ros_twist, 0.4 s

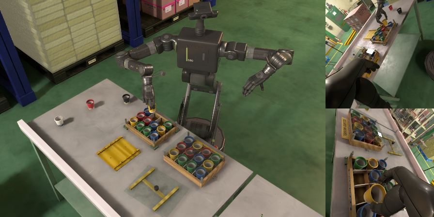R 489 -182 986, -1 -1 -100, 91 42 -1, 40, tips 15 17 125, 24 72 126, 7 72 125, -10 41 60, -22 40 54. L 353 400 1117, 0 1 -100, -50 87 0, 96, tips 15 12 123, 21 -106 124, 4 -106 125, -13 -107 122, -28 -104 102. Base. Camera 1854 385 2265, -70 -26 -66, -31 95 -4

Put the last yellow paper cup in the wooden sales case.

right_twist: {linear: {x: 0.010, y: 0.016, z: -0.046}, angular: {x: 0.01, y: 0.01, z: 0.03}}
right_gripper: {position: 0.025}
right_thumb: {thumb_x: 0.000, thumb_y: 0.000, thumb_z: 0.000}
right_index: {index_x: 0.000, index_y: 0.000, index_z: 0.000}
right_middle: {middle_x: 0.000, middle_y: 0.000, middle_z: 0.000}
right_ring: {ring_x: 0.000, ring_y: 0.000, ring_z: 0.000}
right_little: {little_x: 0.000, little_y: 0.000, little_z: 0.000}
left_twist: {linear: {x: 0.000, y: 0.000, z: 0.000}, angular: {x: 0.00, y: 0.00, z: 0.00}}
left_gripper: {position: 0.096}
left_thumb: {thumb_x: 0.000, thumb_y: 0.000, thumb_z: 0.000}
left_index: {index_x: 0.000, index_y: 0.000, index_z: 0.000}
left_middle: {middle_x: 0.000, middle_y: 0.000, middle_z: 0.000}
left_ring: {ring_x: 0.000, ring_y: 0.000, ring_z: 0.000}
left_little: {little_x: 0.000, little_y: 0.000, little_z: 0.000}
cmd_vel: {linear: {x: 0.000, y: 0.000}, angular: {z: 0.000}}
